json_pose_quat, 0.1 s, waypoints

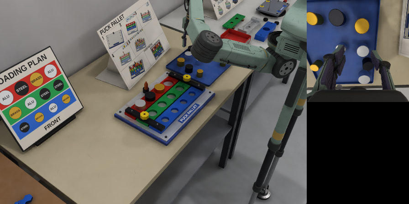R 654 -7 91, -1 1 -100, 100 -5 -1, 60. Base. Camera -58 1260 985, 45 -61 -66, -80 -60 1
{"arm": {"position": [0.654, -0.007, 0.091], "rotation": [0.005, -0.724, -0.689, -0.001], "gripper": 0.060}, "base": [0.000, 0.000, 0.000]}

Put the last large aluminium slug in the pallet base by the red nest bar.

{"arm": {"position": [0.667, -0.104, 0.091], "rotation": [0.001, -0.725, -0.689, 0.000]}}
